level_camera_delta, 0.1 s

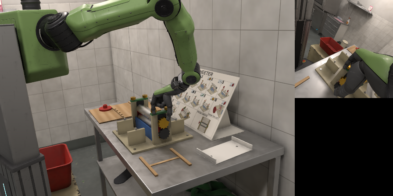R 28 368 1012, -16 99 5, -70 -15 70, 42, tips 15 4 125, 16 79 126, 6 44 74, -10 40 66. Base. Camera 533, -2 28 96, 100 6 0

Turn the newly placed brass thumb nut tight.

R492498515498499495504t500500500i501509499m500500500r500500500 B500500500
